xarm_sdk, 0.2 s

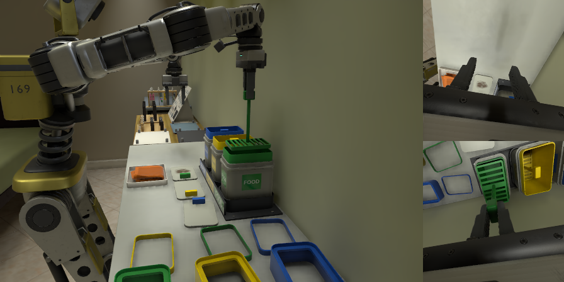R 528 -145 349, 1 -1 -100, 6 100 -1, 15. L 399 413 252, 0 0 -100, 100 -5 0, 58. Base. Camera 194 -959 457, 25 93 -27, 96 -26 0
right.set_servo_cartesian([528.0, -145.2, 349.5, -179.7, 0.6, 176.7])
right.set_gripper_position(115)
left.set_servo_cartesian([399.1, 412.6, 251.8, 180.0, 0.1, 87.2])
left.set_gripper_position(447)
base.move(0.0, 0.0, 0.0)

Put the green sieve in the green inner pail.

right.set_servo_cartesian([527.9, -145.2, 344.5, -179.7, 0.6, 176.6])
right.set_gripper_position(56)
left.set_servo_cartesian([399.0, 412.5, 251.8, 180.0, 0.1, 87.2])
